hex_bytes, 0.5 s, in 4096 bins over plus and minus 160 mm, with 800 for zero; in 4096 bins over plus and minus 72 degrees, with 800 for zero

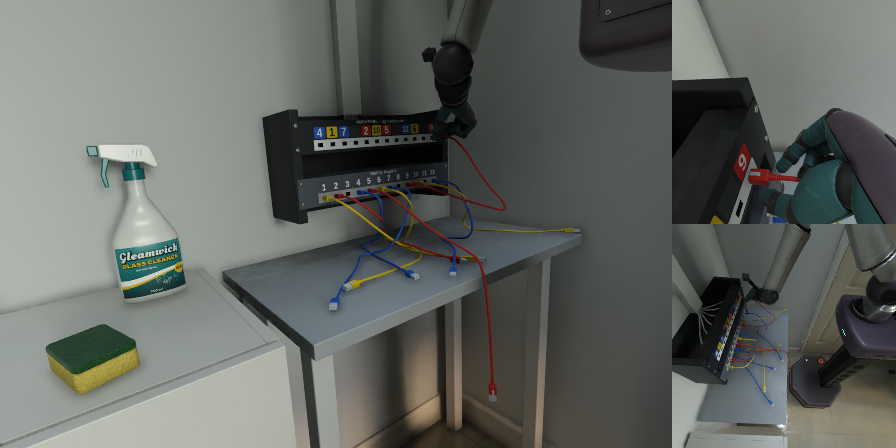R 277 -17 957, -32 70 63, 89 0 45, 9, tips 15 30 124, 15 64 126, 6 44 74, -10 40 65, -22 39 59. Base. Camera 1031, -2 20 98, 100 8 0

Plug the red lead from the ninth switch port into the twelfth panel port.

7E2810812800800800E9E8008008008017F18088008008008008008008008008007FB7FF7FF
